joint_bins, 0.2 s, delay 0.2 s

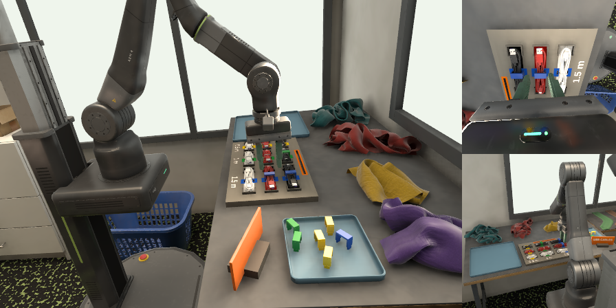R joints 7 40 90 0 50 78, 533 -126 70, 0 0 -100, -100 -8 0, 37. Torso joints 422. Base. Camera 510 -841 433, -10 90 -41, 99 6 -11

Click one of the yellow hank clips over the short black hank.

135 133 118 127 133 93 86 128 128 128 128
